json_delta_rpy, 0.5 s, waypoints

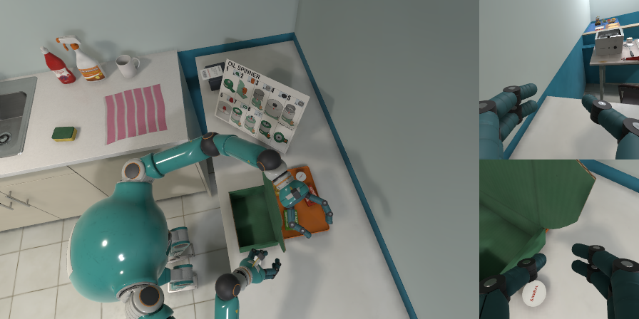R 531 -183 125, 64 30 -71, 54 -83 15, 31, tips 0 -24 146, 12 24 146, -12 23 147. L 669 -151 356, 41 -87 -28, -90 -33 -29, 54, tips 0 37 145, 12 -35 146, -12 -35 146. Base. Camera 443 -308 1164, 5 46 -89, 98 -20 -4

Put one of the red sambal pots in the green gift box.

{"right": {"position": {"x": -61.3, "y": -0.1, "z": -53.3}, "rotation": {"roll": -2.6, "pitch": 4.6, "yaw": 24.6}, "grip": 0.43, "thumb": {"thumb_x": 0.0, "thumb_y": -12.0, "thumb_z": 0.0}, "index": {"index_x": 0.0, "index_y": 11.0, "index_z": 0.0}, "middle": {"middle_x": 0.0, "middle_y": 12.0, "middle_z": 0.0}}, "left": {"position": {"x": 0.1, "y": 0.1, "z": 0.0}, "thumb": {"thumb_x": 0.0, "thumb_y": -0.3, "thumb_z": 0.0}, "index": {"index_x": 0.0, "index_y": 0.4, "index_z": 0.4}, "middle": {"middle_x": 0.0, "middle_y": 0.4, "middle_z": 0.4}}, "base": {"forward": -0.2, "left": 0.1, "turn_left": 0.0}}
